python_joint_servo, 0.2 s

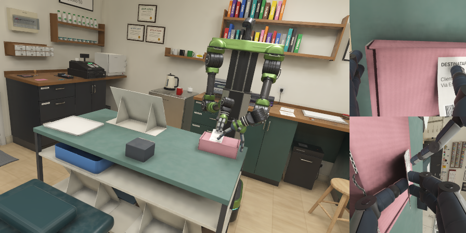R joints -32 1 114 -14 -92 29, 569 -25 973, 91 -1 -41, 41 0 91, 0, tips 0 -6 145, 12 7 146, -12 6 146. L joints -4 29 77 53 -93 99, 657 62 941, 10 -24 -97, -4 -97 24, 126, tips 0 75 146, 12 -74 147, -12 -74 147. Torso joints 652. Base. Camera 1935 105 1439, -91 -29 -29, -34 93 12
right.servo_j([-0.564, 0.012, 1.995, -0.240, -1.614, 0.510])
right.gripper.move(0.000)
right.move_thumb(0.000, -0.006, 0.145)
right.move_index(0.012, 0.007, 0.146)
right.move_middle(-0.012, 0.006, 0.146)
left.servo_j([-0.067, 0.509, 1.337, 0.933, -1.626, 1.735])
left.gripper.move(0.126)
left.move_thumb(0.000, 0.075, 0.146)
left.move_index(0.012, -0.074, 0.147)
left.move_middle(-0.012, -0.074, 0.147)
torso.move(0.652)
base.move(0.000, 0.000, 0.000)

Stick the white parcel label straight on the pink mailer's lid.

right.move_thumb(0.000, 0.002, 0.141)
right.move_index(0.012, -0.001, 0.143)
right.move_middle(-0.012, -0.001, 0.143)
left.servo_j([-0.067, 0.501, 1.291, 0.930, -1.592, 1.691])
